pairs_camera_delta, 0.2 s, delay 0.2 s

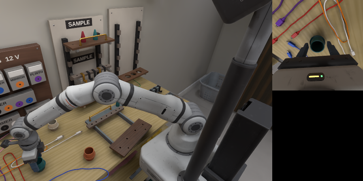R -457 332 782, -7 83 55, -29 -55 78, 66. Base. Camera 793, 8 -83 -55

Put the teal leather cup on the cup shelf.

position x=-1 y=+4 z=+2 rotation rx=+0.0 ry=+0.4 rz=+0.3 grip=-24 | base forward=+0 left=+0 turn_left=+0.0
